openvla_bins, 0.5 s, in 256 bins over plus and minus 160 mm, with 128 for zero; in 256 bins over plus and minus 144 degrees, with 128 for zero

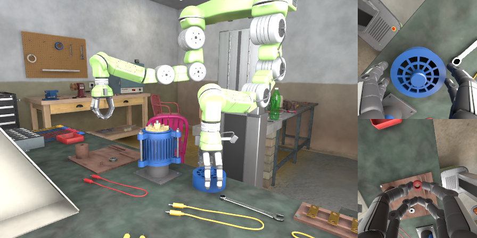R -359 -13 1106, 0 98 18, 80 -11 58, 11, tips 19 -13 145, 18 14 145, -18 4 145, -18 -4 145. L 99 184 766, -1 98 18, 7 18 -98, 122, tips 18 69 146, 18 -69 146, -18 -69 147, -18 69 147. Base. Camera 356, 1 -98 -18

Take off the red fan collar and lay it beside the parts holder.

106 201 166 128 118 126 0 128 128 128 128 128 128 128 128 128 128 128 128 128 128 128 128 128 128 247 128 128 128 128 128 128 128 128 128 128 128 128 128 128 128
